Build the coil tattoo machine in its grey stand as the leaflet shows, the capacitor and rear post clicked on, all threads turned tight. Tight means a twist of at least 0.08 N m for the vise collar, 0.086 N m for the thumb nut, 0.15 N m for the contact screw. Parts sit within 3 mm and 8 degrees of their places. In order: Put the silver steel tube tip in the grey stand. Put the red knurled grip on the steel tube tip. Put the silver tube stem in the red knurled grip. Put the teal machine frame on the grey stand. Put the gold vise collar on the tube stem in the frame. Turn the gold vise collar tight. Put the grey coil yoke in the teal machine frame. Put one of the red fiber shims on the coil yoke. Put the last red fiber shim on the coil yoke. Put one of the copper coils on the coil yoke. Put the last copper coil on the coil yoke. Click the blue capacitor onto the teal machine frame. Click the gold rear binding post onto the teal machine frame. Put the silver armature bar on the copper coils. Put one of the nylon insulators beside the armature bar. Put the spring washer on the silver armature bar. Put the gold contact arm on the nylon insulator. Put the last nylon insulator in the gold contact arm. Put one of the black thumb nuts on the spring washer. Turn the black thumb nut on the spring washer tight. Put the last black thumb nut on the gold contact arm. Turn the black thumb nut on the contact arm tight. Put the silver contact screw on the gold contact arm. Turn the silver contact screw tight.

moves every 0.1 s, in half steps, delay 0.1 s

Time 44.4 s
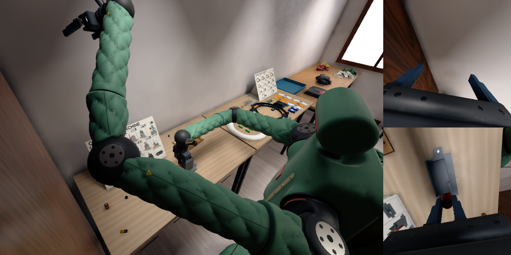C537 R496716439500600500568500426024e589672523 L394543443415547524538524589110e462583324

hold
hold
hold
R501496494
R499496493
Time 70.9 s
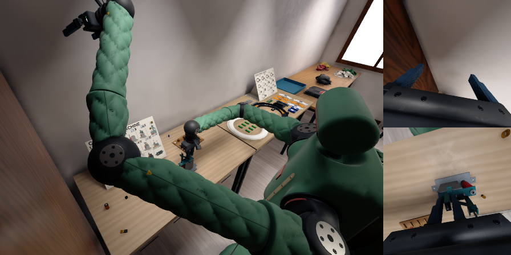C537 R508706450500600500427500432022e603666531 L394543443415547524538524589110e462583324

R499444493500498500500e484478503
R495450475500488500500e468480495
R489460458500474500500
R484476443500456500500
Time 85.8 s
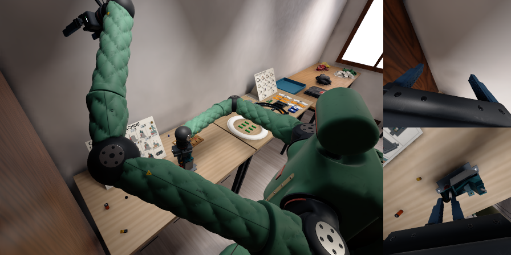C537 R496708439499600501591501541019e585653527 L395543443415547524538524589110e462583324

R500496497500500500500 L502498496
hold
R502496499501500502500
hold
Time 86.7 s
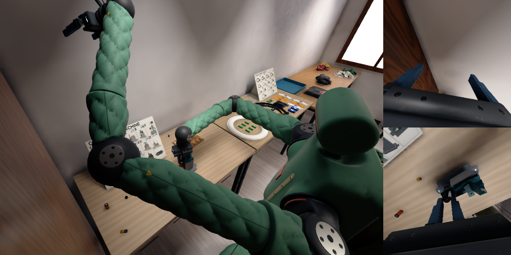C537 R496708439499600501591501541019e585653527 L395543443415547524538524589110e462583324

R502502499
hold
hold
R500500497
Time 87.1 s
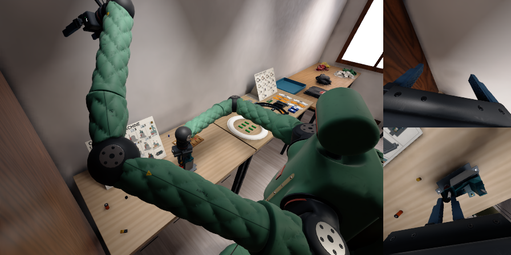C537 R496709439498600501591501541019e586653527 L394543443415547524538524589110e462583324

hold
R502502499
hold
R502500499
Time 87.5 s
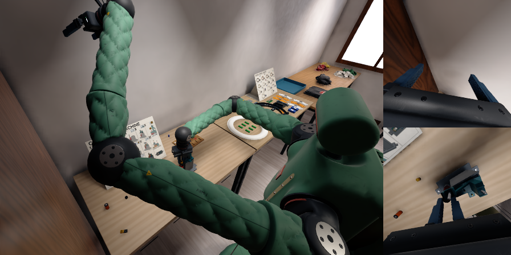C537 R496709439499600501591501541019e586653527 L394543443415547524538524589110e462583324

R502500496
R502502496
hold
R503502497502500499500
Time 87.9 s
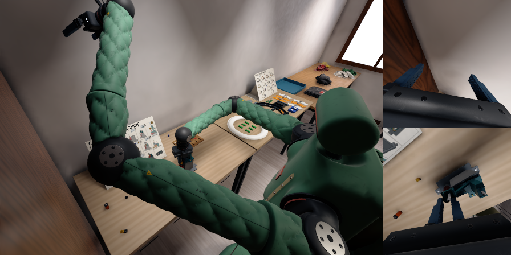C537 R496710439498600501591501541019e586653527 L394543443415547524538524589110e462583324

hold
R500502497
R500502497503498500500
hold
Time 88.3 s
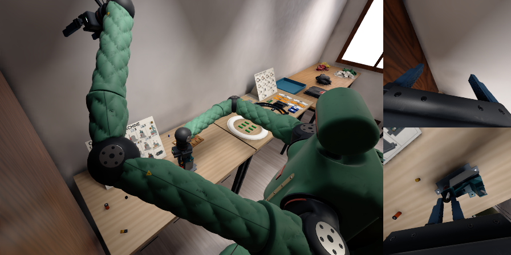C537 R496710439499600502591500541019e585653527 L395543443415547524538524589110e462583324

R503500497
R503500497502500499500
R502500499
hold
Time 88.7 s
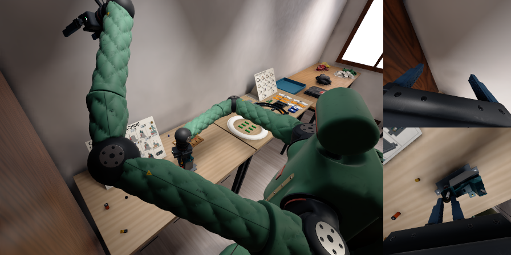C537 R496710439500600504591499542019e584653527 L394543443415547524538524589110e462583324

hold
R504500499
R503502497
R502502496
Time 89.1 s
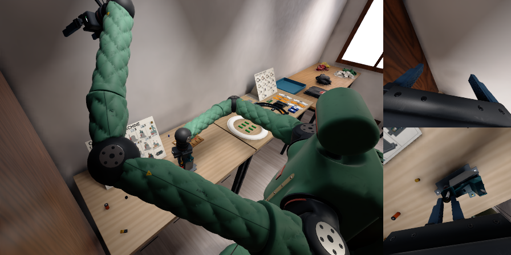C537 R497710439499600504591499542019e584653527 L394543443415547524538524589110e462583324

hold
R501500494
R498500494
hold
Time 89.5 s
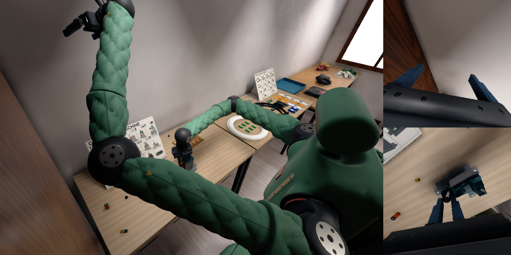C537 R496710439500600504591499542019e584653527 L395543443415547524538524589110e462583324

R500502497
R500500500
R501500502
R503500503
R504502505
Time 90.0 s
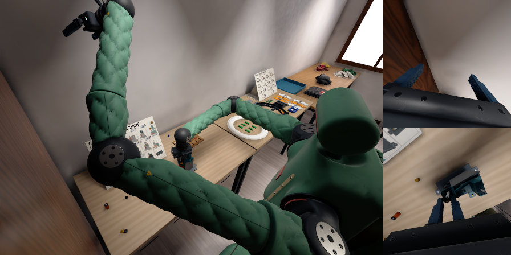C537 R496710438500600503591499542019e584653527 L395543443415547524538524589110e462583324

R507502505
hold
R505500503
R504500499
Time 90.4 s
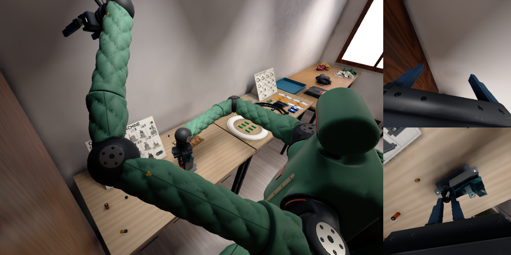C537 R497710439500600503591499542019e585653527 L394543443415547524538524589110e462583324

R505500496
hold
R502502493
R502502490
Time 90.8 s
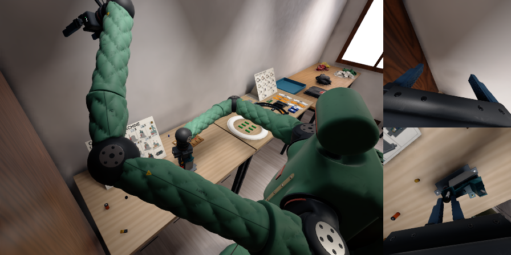C537 R497710439499600504591499542019e585653527 L394543443415547524538524589110e462583324

R501502489
R500500490
hold
R496502495
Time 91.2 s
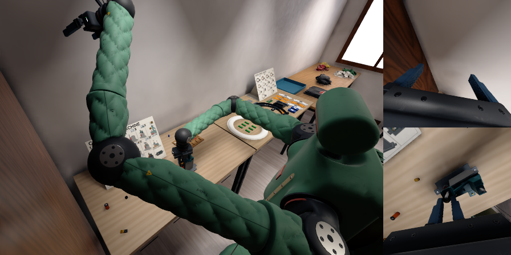C537 R497710438500600504591498542019e584653526 L395543443415546524538524589110e462583324

hold
R499500498
R498500501
hold
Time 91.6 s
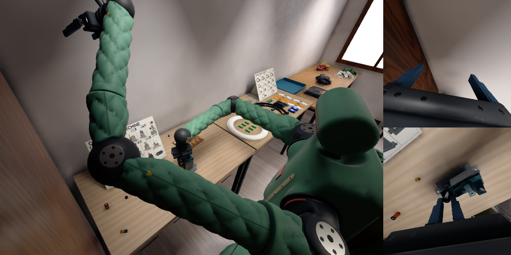C537 R496710438500600504591499542019e584653526 L394543443415547524538524589110e462583324

hold
R502502496
hold
R502504496
hold
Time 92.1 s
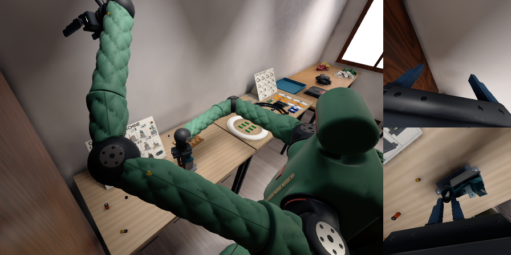C537 R496710438500600504591499542019e583653526 L395543443415547524538524589110e462583324

R503502497
R503500497
hold
R503502497503500500500
R502500499
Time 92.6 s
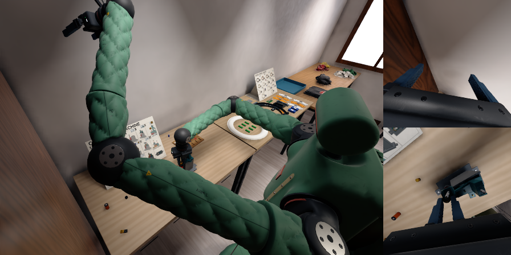C537 R496710438500600504591499542019e584653526 L394543443415547524538524589110e462583324

R501500502
R503500503
R504502505
R502502506
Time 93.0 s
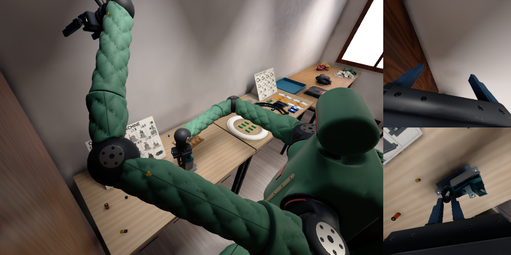C537 R496710439500600504591498542019e584653526 L394543443415547524538524590110e462583324

R504500507
hold
R503502503
R503502500
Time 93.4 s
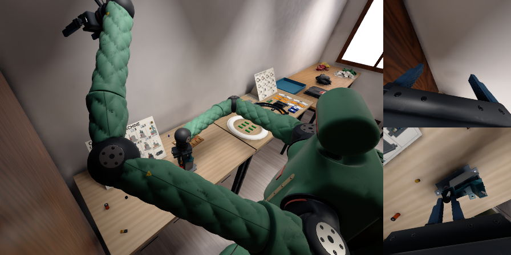C537 R496710439500600504591498542019e584653527 L394543443415547524538524589110e462583324

R502502499
R502502496
hold
R502500493
hold
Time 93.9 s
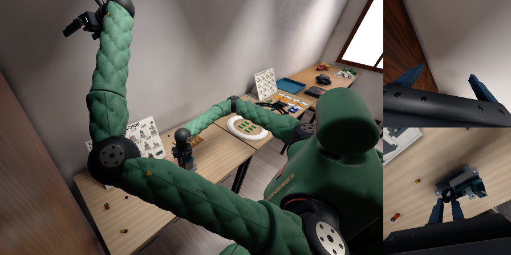C537 R496710439500600505591498542019e584653527 L395543443415547524538524589110e462583324

hold
R503502497
R505502496
R506500498
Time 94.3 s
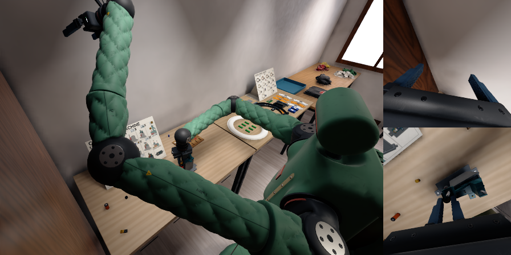C537 R496710439499600505591498542019e584653526 L394543443415547524538524589110e462583324

R507500496
R507502496
R507502496
hold
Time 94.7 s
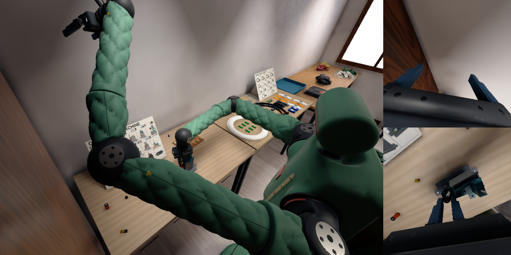C537 R497710439499600505591499542019e584653527 L394543443415547524538524589110e462583324

hold
R506502495
R505502493
hold
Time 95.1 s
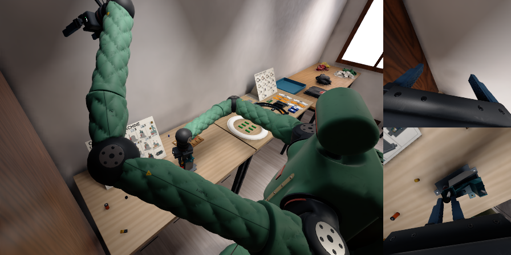C537 R497710439499600505591499542019e584653527 L394543443415547524538524589110e462583324

R502502493
R501502492
R498502491
R498502494
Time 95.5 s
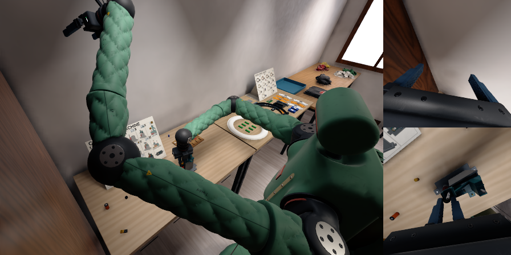C537 R497710438500600505591498542019e584653526 L395543443415547524538524589110e462583324

R496502495
hold
R497500497
R499500498
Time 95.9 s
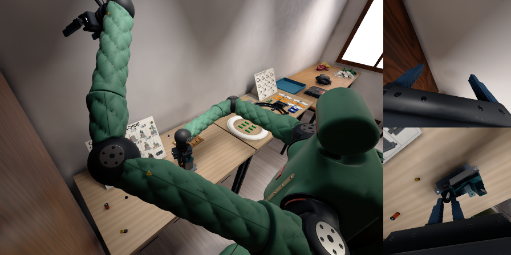C537 R496710438500600505591498542019e583653526 L394543443415547524538524589110e462583324

R499500498
R500500500
hold
R500502497
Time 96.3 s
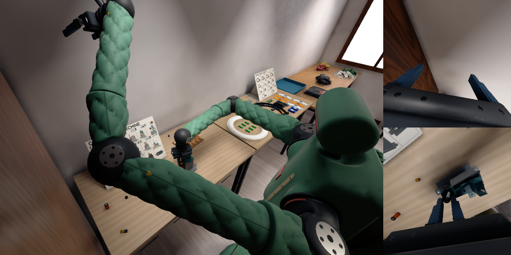C537 R496710438500600505591498542019e583653526 L394543443415547524538524589110e462583324

R502502496500500500500
R502502496
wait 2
R502502496500498500500
hold
